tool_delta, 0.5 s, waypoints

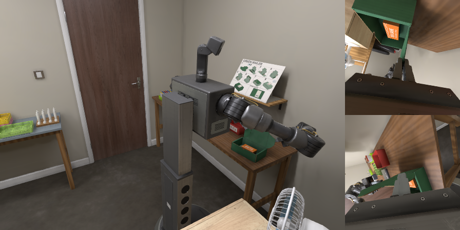R 732 767 1252, -15 66 74, 24 75 -62, 0. L 583 765 1441, 45 54 -71, 83 3 55, 5. Base. Camera 928, 0 41 91, 100 1 0

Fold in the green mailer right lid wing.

R427503503493493524503 L501485503490501515499 B500500500
